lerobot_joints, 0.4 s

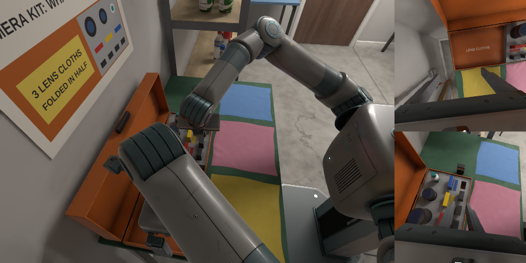R joints 123 5 -115 82 -67 102 -29, 612 -78 909, 2 -48 -87, -100 -6 2, 33. L joints 130 37 -110 81 -60 101 -139, 622 284 1019, 0 0 -100, 0 -100 0, 128. Torso joints 462. Base. Camera 535 423 1503, 12 -64 -76, -99 -16 -2
{"right_j1.pos": 122.6, "right_j2.pos": 4.7, "right_j3.pos": -114.9, "right_j4.pos": 81.6, "right_j5.pos": -66.7, "right_j6.pos": 102.4, "right_j7.pos": -28.5, "right_grip.pos": 26, "left_j1.pos": 130.3, "left_j2.pos": 37.4, "left_j3.pos": -109.9, "left_j4.pos": 81.1, "left_j5.pos": -60.2, "left_j6.pos": 100.8, "left_j7.pos": -139.0, "left_grip.pos": 100, "t1.pos": 461.9, "forward.pos": 0.0, "left.pos": 0.0, "turn_left.pos": 0.0}

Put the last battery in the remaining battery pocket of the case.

{"right_j1.pos": 124.1, "right_j2.pos": 13.9, "right_j3.pos": -112.1, "right_j4.pos": 91.0, "right_j5.pos": -71.7, "right_j6.pos": 99.0, "right_j7.pos": -44.3, "right_grip.pos": 26, "left_j1.pos": 130.3, "left_j2.pos": 37.5, "left_j3.pos": -109.9, "left_j4.pos": 81.1, "left_j5.pos": -60.2, "left_j6.pos": 100.8, "left_j7.pos": -139.0, "left_grip.pos": 100, "t1.pos": 462.2, "forward.pos": -0.1, "left.pos": -0.1, "turn_left.pos": 0.0}
